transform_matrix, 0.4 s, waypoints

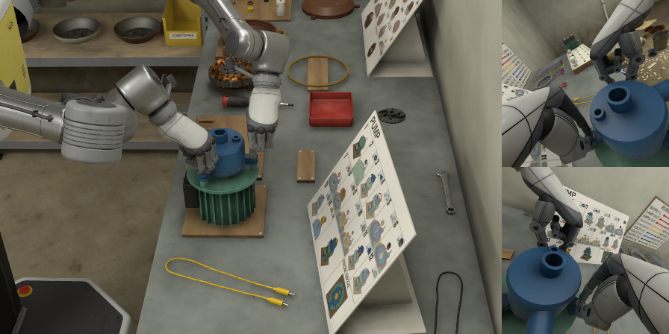R 556 -113 171, 5 12 -99, 88 -47 -1, 0, tips 17 39 133, 18 62 134, 7 47 75, -11 44 66. L 667 -48 170, -12 0 -99, -3 100 1, 0, tips 17 -39 133, 17 -62 134, 7 -47 71, -11 -44 63. Base. Camera 799 -1568 1246, -7 80 -59, 100 6 -4
right matrix: 0.471 0.880 0.053 0.556 0.872 -0.474 0.118 -0.113 0.129 -0.010 -0.992 0.171; gripper: 0.000; thumb: 0.017 0.039 0.133; index: 0.018 0.062 0.134; middle: 0.007 0.047 0.075; ring: -0.011 0.044 0.066
left matrix: -0.993 -0.034 -0.115 0.667 -0.035 0.999 0.002 -0.048 0.115 0.006 -0.993 0.170; gripper: 0.000; thumb: 0.017 -0.039 0.133; index: 0.017 -0.062 0.134; middle: 0.007 -0.047 0.071; ring: -0.011 -0.044 0.063
base: 0.000 0.000 0.000

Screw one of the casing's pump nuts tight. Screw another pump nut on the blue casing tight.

right matrix: 0.663 0.744 0.085 0.556 0.738 -0.668 0.094 -0.112 0.127 0.000 -0.992 0.170; thumb: 0.018 0.057 0.127; index: 0.020 0.045 0.128; middle: 0.007 0.047 0.070; ring: -0.011 0.045 0.062
left matrix: -0.971 0.208 -0.121 0.667 0.207 0.978 0.023 -0.048 0.123 -0.003 -0.992 0.171; thumb: 0.018 -0.055 0.128; index: 0.020 -0.047 0.129; middle: 0.007 -0.048 0.068; ring: -0.011 -0.046 0.060
base: 0.000 -0.001 0.001
